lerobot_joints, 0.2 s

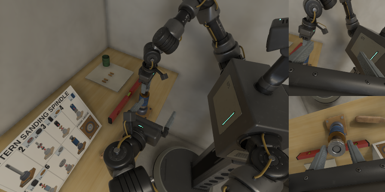R joints 138 6 -132 108 -43 35 -154, 484 -97 237, 0 0 -100, 29 96 0, 50. L joints 66 45 -30 108 -59 55 -96, 431 150 400, -37 -93 -7, -92 36 14, 110. Torso joints 783. Camera 473 477 829, 1 -66 -75, -98 -15 11
{"right_j1.pos": 137.7, "right_j2.pos": 6.1, "right_j3.pos": -132.1, "right_j4.pos": 107.9, "right_j5.pos": -42.8, "right_j6.pos": 35.3, "right_j7.pos": -154.2, "right_grip.pos": 46, "left_j1.pos": 65.8, "left_j2.pos": 44.9, "left_j3.pos": -30.2, "left_j4.pos": 107.6, "left_j5.pos": -58.6, "left_j6.pos": 55.1, "left_j7.pos": -96.0, "left_grip.pos": 100, "t1.pos": 783.3}

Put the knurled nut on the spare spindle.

{"right_j1.pos": 137.8, "right_j2.pos": 6.1, "right_j3.pos": -132.2, "right_j4.pos": 107.9, "right_j5.pos": -42.7, "right_j6.pos": 35.4, "right_j7.pos": -155.2, "right_grip.pos": 46, "left_j1.pos": 65.8, "left_j2.pos": 44.9, "left_j3.pos": -30.2, "left_j4.pos": 107.5, "left_j5.pos": -58.6, "left_j6.pos": 55.1, "left_j7.pos": -96.0, "left_grip.pos": 100, "t1.pos": 783.3}
